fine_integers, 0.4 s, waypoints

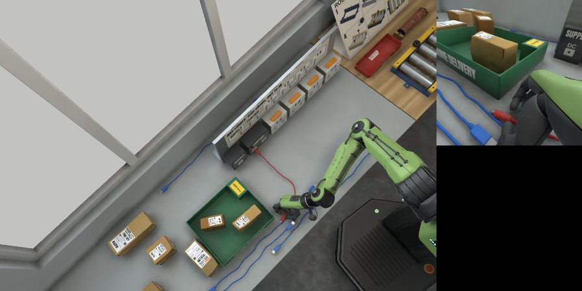R 395 -394 4, 42 20 -88, 45 -90 1, 11, tips 17 28 106, 18 66 108, 7 44 74, -10 40 66. Base. Camera 569 -208 1621, -8 -35 -93, -80 58 -15
39512,-39444,391,-28768,-6804,-7140,1146,1744,2829,10625,1787,6597,10756,652,4353,7421,-1010,4049,6627,0,0,0

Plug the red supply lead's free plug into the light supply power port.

40175,-39130,-542,-28627,-6783,-7214,1155,1736,2810,10626,1785,6602,10751,653,4355,7432,-1009,4049,6637,4,0,-3
